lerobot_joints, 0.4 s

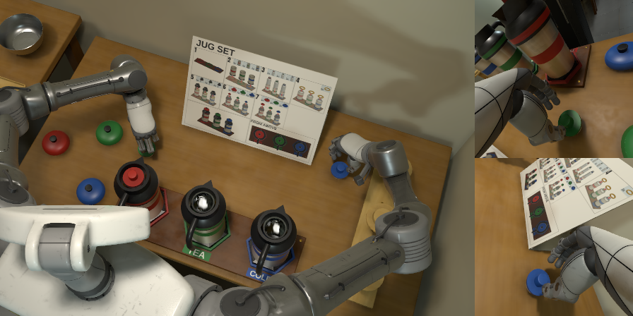R joints 61 48 -107 54 -10 30 83, 700 -282 77, 0 0 -100, 51 86 0, 38, tips 14 24 134, 26 78 135, 7 78 135, -11 43 71. L joints 40 49 -55 87 99 -83 -101, 523 272 78, 0 0 -100, 71 70 0, 38, tips 14 -23 134, 25 -78 136, 7 -78 135, -11 -43 71. Torso joints 856. Base. Camera -18 -285 1528, 38 18 -91, 42 -91 0
{"right_j1.pos": 61.0, "right_j2.pos": 47.7, "right_j3.pos": -107.3, "right_j4.pos": 53.9, "right_j5.pos": -10.3, "right_j6.pos": 30.1, "right_j7.pos": 82.7, "right_grip.pos": 36, "right_thumb_x.pos": 14.1, "right_thumb_y.pos": 23.7, "right_thumb_z.pos": 134.4, "right_index_x.pos": 25.6, "right_index_y.pos": 77.9, "right_index_z.pos": 135.4, "right_middle_x.pos": 7.1, "right_middle_y.pos": 77.6, "right_middle_z.pos": 135.1, "right_ring_x.pos": -10.6, "right_ring_y.pos": 43.4, "right_ring_z.pos": 71.5, "left_j1.pos": 40.0, "left_j2.pos": 48.5, "left_j3.pos": -55.3, "left_j4.pos": 86.5, "left_j5.pos": 98.9, "left_j6.pos": -83.4, "left_j7.pos": -100.8, "left_grip.pos": 37, "left_thumb_x.pos": 14.1, "left_thumb_y.pos": -23.4, "left_thumb_z.pos": 134.2, "left_index_x.pos": 25.5, "left_index_y.pos": -77.8, "left_index_z.pos": 135.6, "left_middle_x.pos": 6.6, "left_middle_y.pos": -78.1, "left_middle_z.pos": 135.4, "left_ring_x.pos": -10.6, "left_ring_y.pos": -43.1, "left_ring_z.pos": 71.1, "t1.pos": 856.4, "forward.pos": 0.0, "left.pos": 0.0, "turn_left.pos": 0.0}

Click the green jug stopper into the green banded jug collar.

{"right_j1.pos": 61.0, "right_j2.pos": 47.7, "right_j3.pos": -107.3, "right_j4.pos": 53.8, "right_j5.pos": -10.3, "right_j6.pos": 30.1, "right_j7.pos": 82.7, "right_grip.pos": 36, "right_thumb_x.pos": 14.0, "right_thumb_y.pos": 23.0, "right_thumb_z.pos": 134.6, "right_index_x.pos": 25.7, "right_index_y.pos": 77.6, "right_index_z.pos": 135.6, "right_middle_x.pos": 7.0, "right_middle_y.pos": 77.9, "right_middle_z.pos": 134.9, "right_ring_x.pos": -10.6, "right_ring_y.pos": 42.7, "right_ring_z.pos": 71.5, "left_j1.pos": 39.7, "left_j2.pos": 47.3, "left_j3.pos": -55.7, "left_j4.pos": 84.5, "left_j5.pos": 98.2, "left_j6.pos": -82.9, "left_j7.pos": -102.0, "left_grip.pos": 37, "left_thumb_x.pos": 14.4, "left_thumb_y.pos": -23.2, "left_thumb_z.pos": 134.2, "left_index_x.pos": 25.5, "left_index_y.pos": -77.2, "left_index_z.pos": 135.6, "left_middle_x.pos": 6.6, "left_middle_y.pos": -78.1, "left_middle_z.pos": 135.4, "left_ring_x.pos": -10.6, "left_ring_y.pos": -43.1, "left_ring_z.pos": 71.2, "t1.pos": 856.4, "forward.pos": 0.0, "left.pos": 0.1, "turn_left.pos": 0.0}
